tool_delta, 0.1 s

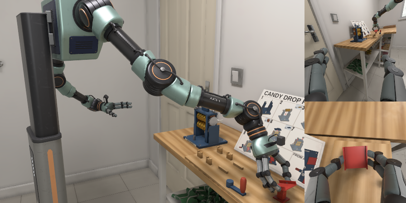R 384 431 708, 31 81 -51, -86 1 -51, 50, tips 0 -33 145, 12 34 146, -12 34 146. L -186 408 1505, 85 2 -52, -51 19 -84, 126, tips 0 75 145, 12 -74 147, -12 -74 147. Base. Camera 1339, 0 23 97, 100 2 0

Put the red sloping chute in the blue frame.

R500500500500500500485t500521494i500481496m500482496 L500500500 B500500500
